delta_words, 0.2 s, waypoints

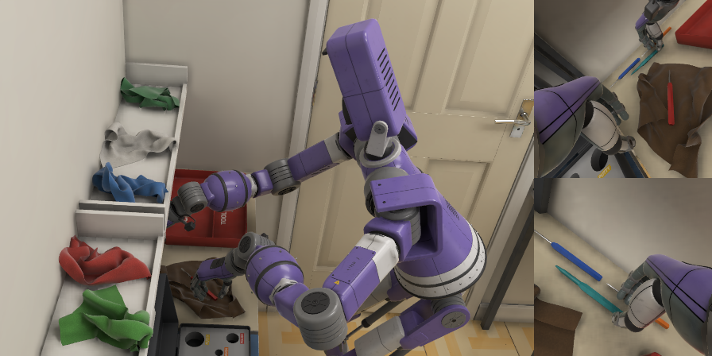R -226 1276 1342, -10 99 -1, -99 -10 -10, 21, tips 15 29 124, 21 65 125, 4 65 125, -13 65 122. L -26 1202 1125, 0 100 0, 97 0 -24, 27, tips 15 -26 125, 21 -68 126, 4 -68 126, -12 -68 122. Base. Camera 1305, 6 59 80, 100 -9 0

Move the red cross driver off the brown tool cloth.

R right 7 up 21 near 3 ccw 3 open 1t500500500i500500500m500500500r500499499 L right 0 open 1i500500500m500500500r500500500 B500500500
